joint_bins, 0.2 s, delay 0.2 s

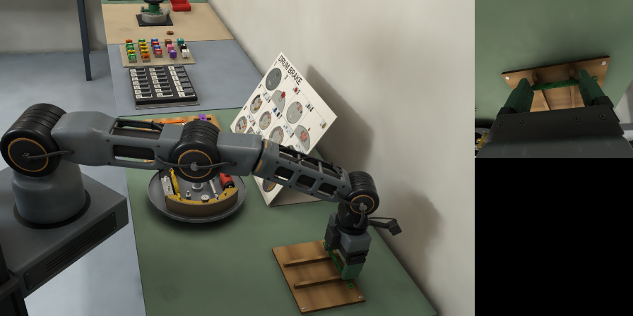R joints 59 82 26 0 72 -19, 396 -550 32, -1 0 -100, -63 -77 0, 79. Torso joints 587. Base. Camera -394 -749 807, 70 44 -56, 57 -82 7

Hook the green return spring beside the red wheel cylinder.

127 108 156 128 121 129 181 128 128 128 128
